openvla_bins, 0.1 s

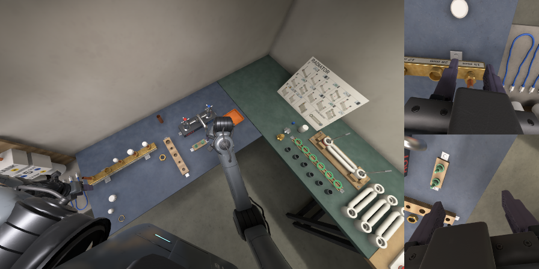R 82 39 751, 0 36 93, 93 35 -14, 94. L -616 295 736, 0 36 93, -90 41 -16, 43. Base. Head 22 69. Camera 945, 0 -36 -93

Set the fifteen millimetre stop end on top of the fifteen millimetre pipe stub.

128 128 128 128 128 128 255 132 135 130 128 113 89 117 128 128 128 128 128
